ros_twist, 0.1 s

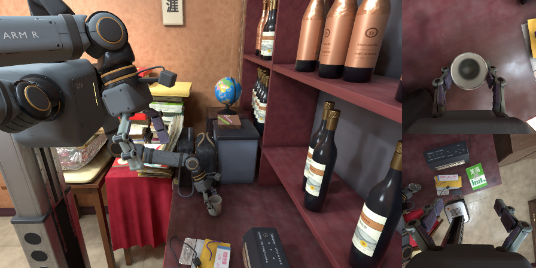R 390 -334 548, 32 -12 -94, -31 -95 1, 106. L 563 117 49, 45 -22 -87, -43 -90 0, 60. Camera 470 -743 764, 3 92 -39, 100 -3 0

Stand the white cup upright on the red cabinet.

right_twist: {linear: {x: 0.000, y: 0.000, z: 0.000}, angular: {x: 0.00, y: 0.00, z: 0.00}}
right_gripper: {position: 0.106}
left_twist: {linear: {x: 0.000, y: 0.000, z: 0.000}, angular: {x: 0.00, y: 0.00, z: 0.00}}
left_gripper: {position: 0.084}
